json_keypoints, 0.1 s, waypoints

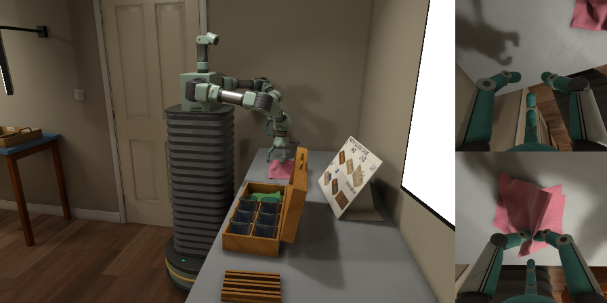R 494 -40 83, 0 0 -100, -48 -88 0, 44, tips 0 -7 145, 6 8 144, -63 36 147. L 429 211 180, 0 0 -100, 17 -99 0, 40, tips 0 28 147, 24 -14 147, -24 -14 146. Base. Camera 572 -1774 670, -21 93 -29, 98 22 -1
{"right": {"points": [493.9, -39.3, 202.5, 509.6, -11.9, 82.5, 478.9, -67.9, 82.6], "thumb": [0.0, -7.0, 145.1], "index": [5.6, 7.9, 143.8], "middle": [-63.4, 36.4, 146.9]}, "left": {"points": [429.8, 211.4, 299.5, 434.3, 181.5, 179.5, 424.3, 240.8, 179.5], "thumb": [0.0, 28.1, 146.8], "index": [24.3, -14.0, 146.5], "middle": [-24.2, -14.1, 146.4]}, "base": [0.0, 0.0, 0.000]}

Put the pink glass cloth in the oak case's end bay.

{"right": {"points": [484.4, -49.9, 248.7, 496.9, -27.7, 128.9, 472.8, -70.8, 128.6], "thumb": [0.0, 2.5, 140.0], "index": [-1.2, -0.8, 138.7], "middle": [-62.5, 35.8, 146.7]}, "left": {"points": [428.6, 211.4, 299.5, 433.5, 181.4, 179.5, 423.8, 241.1, 179.5], "thumb": [0.0, 28.5, 146.9], "index": [24.1, -14.0, 146.6], "middle": [-24.6, -14.0, 146.3]}, "base": [0.0, -0.1, 0.000]}
